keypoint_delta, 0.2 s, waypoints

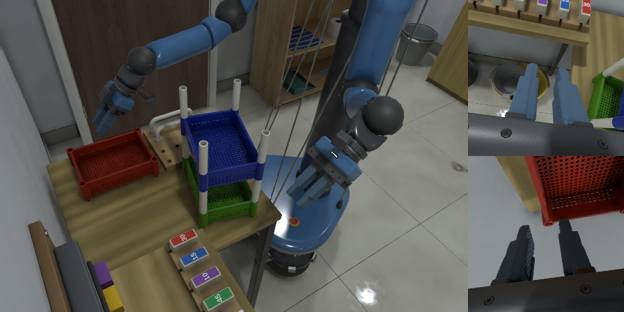R -338 707 784, -56 76 -32, 50 0 -86, 31. L 166 568 446, -65 64 -40, -53 0 85, 21. Base. Camera 1582, 5 72 70, 100 -6 0

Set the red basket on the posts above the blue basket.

R500539502499499499499499499 L501500500498501501498501500 B499500500
